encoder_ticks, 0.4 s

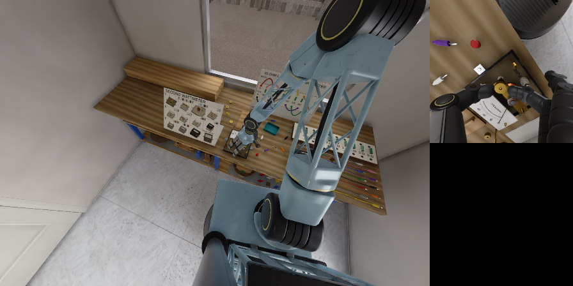R joints 3 38 19 134 -55 15 -61, 496 112 818, 1 0 -100, -61 79 -1, 25, tips 0 -26 158, 30 97 175, 0 22 160, -30 97 175. Torso joints 529. Base. Camera 5 216 1663, 48 10 -87, 20 -98 0
2077,2486,2264,3575,1426,2215,1351,25,0,-26,158,30,97,175,0,22,160,-30,97,175,529,0,0,2048

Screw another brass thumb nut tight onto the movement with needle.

2105,2471,2295,3578,1447,2236,1328,32,0,-28,158,30,122,159,0,27,160,-30,123,158,529,0,0,2048
